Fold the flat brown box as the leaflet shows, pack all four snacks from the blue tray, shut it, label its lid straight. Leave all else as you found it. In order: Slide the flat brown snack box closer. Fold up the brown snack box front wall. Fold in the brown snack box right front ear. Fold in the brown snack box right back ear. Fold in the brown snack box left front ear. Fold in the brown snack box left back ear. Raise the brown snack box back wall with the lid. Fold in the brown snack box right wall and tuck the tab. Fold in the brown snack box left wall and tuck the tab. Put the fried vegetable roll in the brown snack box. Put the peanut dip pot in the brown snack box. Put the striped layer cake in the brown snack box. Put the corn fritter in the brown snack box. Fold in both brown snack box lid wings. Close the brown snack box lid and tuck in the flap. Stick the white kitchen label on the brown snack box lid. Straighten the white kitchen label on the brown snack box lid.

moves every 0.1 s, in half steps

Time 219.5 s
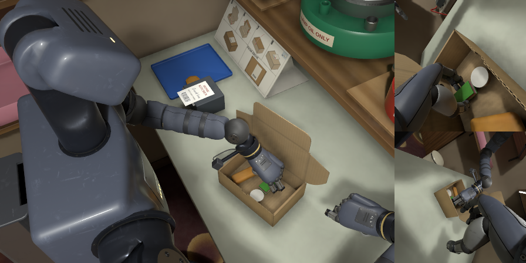C551 R565720353509590543412488546047t515505624i515589625m506544574r490541566l478539560e525691275 L526760405520596517437500578028t515477624i523433625m506434625r490458559l478460554e428704438

L500498500
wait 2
Li500501500m500503499
Lt500499500m500501500
Lt500501500i500499500m500499500
Lt500502500i500498500m500498500
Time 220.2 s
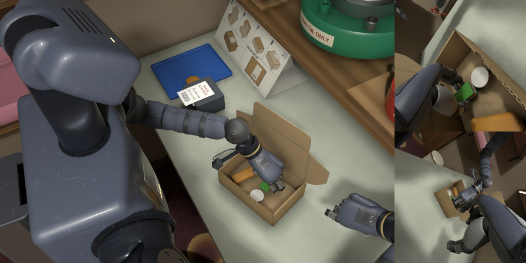C551 R565720353509590543412488546047t515505624i515589625m506544574r490541566l478539560e525691275 L526759405520596517437500578030t515478624i523433625m506433626r490458559l478460554e428703438

Lt500503500i500496500m500497500
Lt500504500i500495500m500496500
Lt500506500i500492500m500491500r500501503l500500502
Lt500503500r500502503l500500503
Lr500502504l500500503
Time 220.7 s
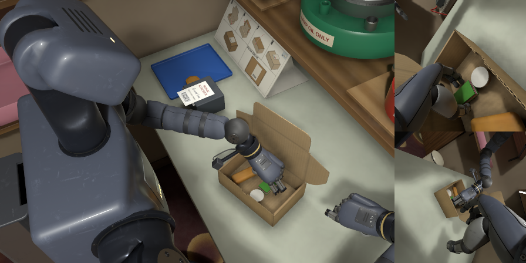C551 R565720353509590543412488546047t515505624i515589625m506544574r490541566l478539560e525691275 L526759405520596517437500578045t514484624i523424625m506424626r490460561l478460556e428703438

Lr500501503
Ll500500502
Lr500500502
hold
Ll501501501
Lr500499501l501501501
Le498504492
Lr500499501e492516472
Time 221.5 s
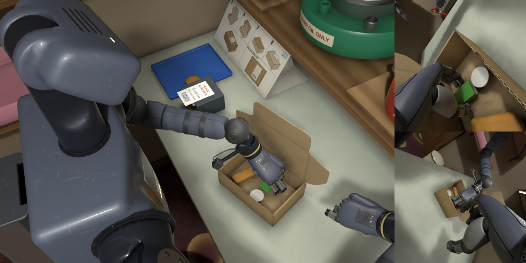C551 R565720353509590543412488546047t515505624i515589625m506544574r490541566l478539560e525691275 L526759405520596517437500578045t514484624i523423625m506423626r490460565l479461559e428704438

Le488528449
Le487532436
Le491530431
Le496528428
Le499524426
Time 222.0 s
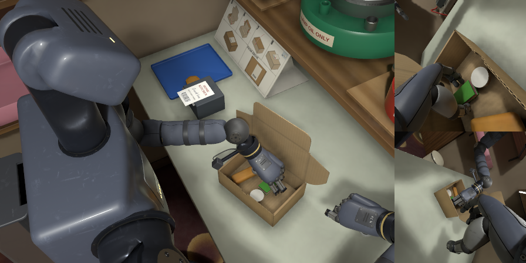C551 R565720353509590543412488546047t515505624i515589625m506544574r490541566l478539560e525691275 L526759404521596516437500578045t514484624i523423625m506423626r490460566l479461559e425712421

Le502518431
hold
hold
L499500503
Le501502495
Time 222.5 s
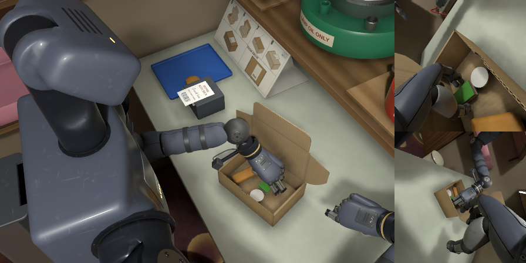C551 R565720353509590543412488546047t515505624i515589625m506544574r490541566l478539560e525691275 L526759404520596517437500578045t514484624i523423625m506423626r490460566l479461559e425714412

hold
L499488498t501504500i500496500m500496500
L500454500
L500424500
L500412500t500501500
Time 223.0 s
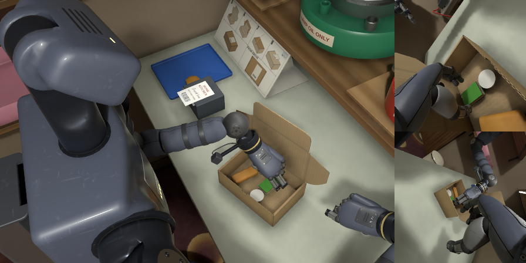C551 R565720353509590543412488546047t515505624i515589625m506544574r490541566l478539560e525691275 L526750405521596517437500578052t515487624i523420625m506419626r490460566l479461559e426714413

L497416502498498501500e514498508
L486428508498492501500e504500502
L468444517498486501500e480500502
L443470533496476500500e443498495
L424492544493468500500e416496485
